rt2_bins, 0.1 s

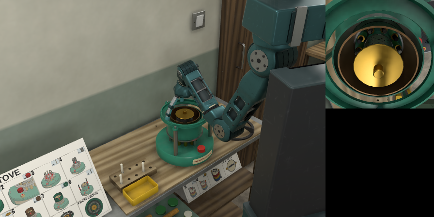R 481 118 215, -1 0 -100, -98 17 1, 148, tips 0 -95 145, 80 46 149, -80 46 148. Base. Camera -667 501 1008, 82 -20 -54, -26 -97 -3

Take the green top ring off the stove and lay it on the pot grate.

0 128 128 130 128 128 128 0 128 128 128 128 128 128 128 128 128 128 128 128
